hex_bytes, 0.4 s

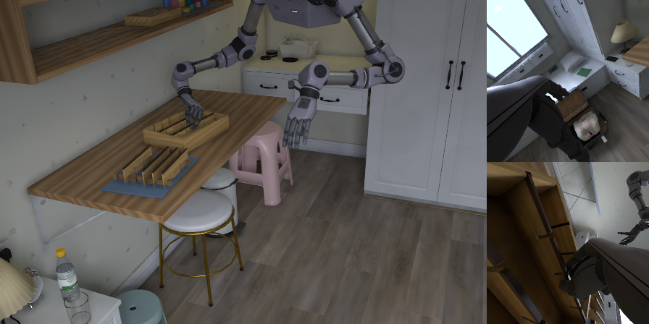R -268 816 2047, -26 83 -50, 90 3 -43, 5, tips 16 37 124, 21 58 126, 5 56 125, -11 40 61, -27 36 54. L 139 658 1501, -7 100 -2, 48 5 88, 96, tips 15 12 123, 26 -105 124, 5 -106 125, -16 -106 122, -40 -102 103. Base. Camera 1757, -2 44 90, 100 4 0

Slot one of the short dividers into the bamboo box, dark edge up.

52D8CE75D7E47E479DD698007C97FE80081E8008008388017FF7FF83980280D839800800800800800800000800800800800800800800800800800800800800800800800800800
